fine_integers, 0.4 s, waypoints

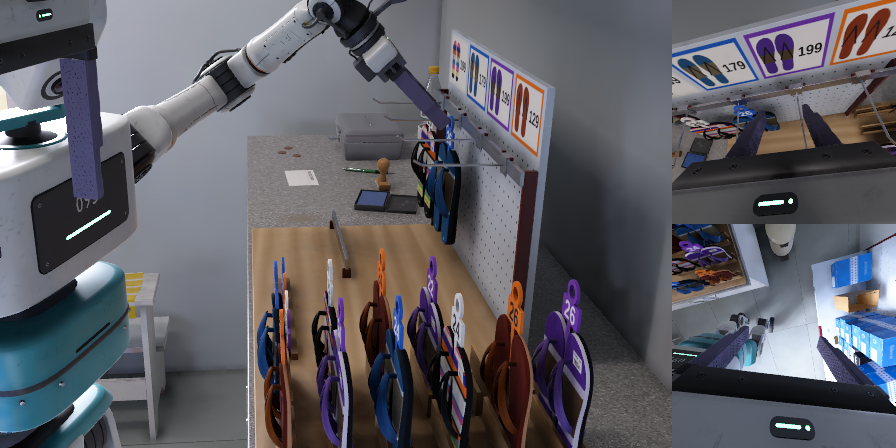R 311 -311 1345, 0 0 -100, 0 -100 0, 128. L 493 516 1249, 63 30 -72, 36 -93 -6, 68. Base. Camera 702 -836 1572, -25 90 -36, 96 28 1
31120,-31143,134460,31409,-3,-1,12800,49264,51559,124914,-27009,-4744,-10733,6755,0,0,0

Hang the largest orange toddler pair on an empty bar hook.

31131,-31159,134462,31417,-1,2,12800,54872,37371,124361,-26947,-4602,-11243,6755,-4,1,-4
